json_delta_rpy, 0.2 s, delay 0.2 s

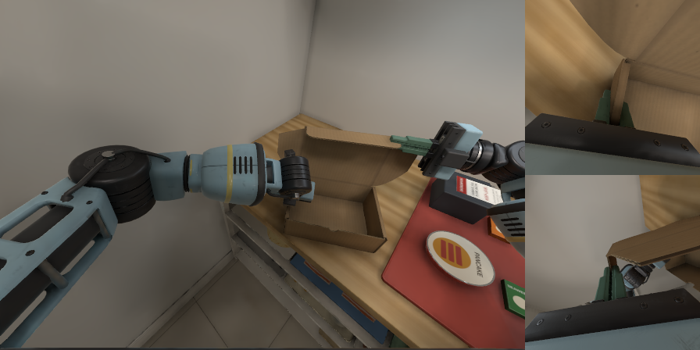R 538 -300 241, 36 93 -1, -18 6 -98, 2. L 558 -87 23, 46 -11 -88, -23 -97 0, 9. Base. Head 0 45. Camera 179 0 494, 71 0 -71, 0 -100 0

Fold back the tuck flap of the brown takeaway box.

{"right": {"position": {"x": -10.6, "y": 2.0, "z": 9.7}, "rotation": {"roll": 3.2, "pitch": 12.9, "yaw": 0.3}, "grip": 0.00}, "left": {"grip": 0.04}}
